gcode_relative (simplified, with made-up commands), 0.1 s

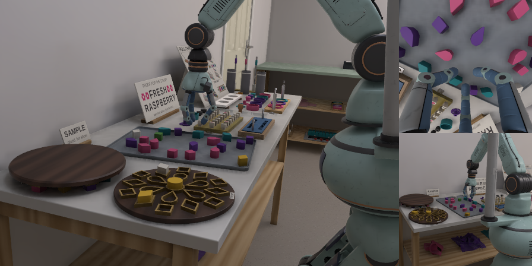R 454 74 81, -1 1 -100, 96 27 0, 33, tips 0 -24 147, 21 13 146, -21 12 147. Base. Camera -58 1112 365, 41 -87 -27, -89 -44 5

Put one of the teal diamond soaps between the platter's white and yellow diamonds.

G91 G1 X3.8 Y-13.8 Z-5.6 A-0.1 B0.0 C1.1 S33.3
